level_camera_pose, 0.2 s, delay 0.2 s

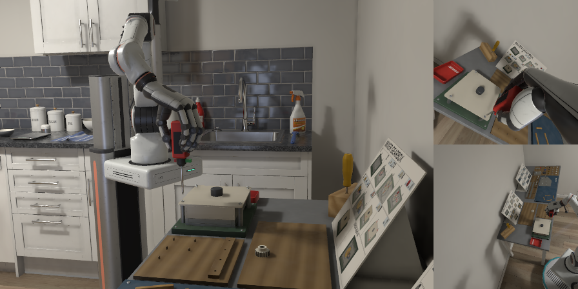R -111 220 1267, 4 100 -3, 98 -4 -21, 35, tips 22 39 176, 30 95 178, 6 95 178, -17 88 173, -39 91 155. Base. Camera 471, 0 17 99, 100 2 0
R472555567504600497598496479035t500500500i500500500m500500500r500500500l500500500 B500500500

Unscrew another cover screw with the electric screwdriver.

R473558567504600497598496479020t504537487i499476493m500487495r500501500
